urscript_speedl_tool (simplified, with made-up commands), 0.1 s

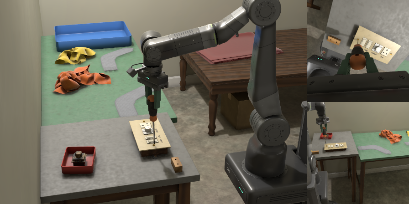R -8 744 1448, 1 100 0, -67 0 74, 31. Base. Camera 960, 0 45 89, 100 1 0

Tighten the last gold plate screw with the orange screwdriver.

speedl(in_tool([0.000, 0.000, 0.000, -0.01, -0.02, -2.20]), a=5)
rq_move(205)
set_base([0.000, 0.000, 0.00])
